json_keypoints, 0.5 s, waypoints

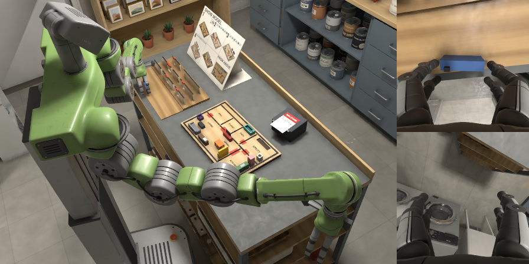R 623 -464 299, 0 0 -100, 76 64 0, 126, tips 18 -74 147, 18 74 147, -18 74 147, -18 -74 147. L 170 729 39, 0 0 -100, 12 -99 0, 91, tips 18 53 147, 18 -53 147, -18 -53 147, -18 53 147. Base. Camera 244 -926 1353, 8 68 -73, 97 -21 -10
{"right": {"points": [623.4, -464.5, 418.7, 567.6, -511.3, 298.5, 679.3, -417.2, 298.8], "thumb": [18.4, -73.8, 146.7], "index": [18.4, 73.7, 146.7], "middle": [-18.4, 73.7, 146.7], "ring": [-18.4, -73.7, 146.7]}, "left": {"points": [170.4, 728.3, 159.0, 176.3, 673.6, 38.9, 163.5, 783.5, 39.1], "thumb": [18.2, 53.4, 146.6], "index": [18.4, -53.2, 146.6], "middle": [-18.4, -53.3, 146.7], "ring": [-18.4, 53.2, 146.8]}, "base": [0.0, 0.0, 0.000]}

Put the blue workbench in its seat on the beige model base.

{"right": {"points": [623.3, -464.7, 418.7, 567.5, -511.4, 298.6, 679.3, -417.2, 298.9]}, "left": {"points": [170.3, 728.4, 159.0, 174.6, 688.3, 38.9, 165.2, 768.9, 39.0], "thumb": [18.2, 40.5, 146.6], "index": [18.4, -34.6, 146.1], "middle": [-18.4, -52.3, 146.7], "ring": [-18.4, 52.2, 146.8]}, "base": [0.0, -0.1, 0.000]}
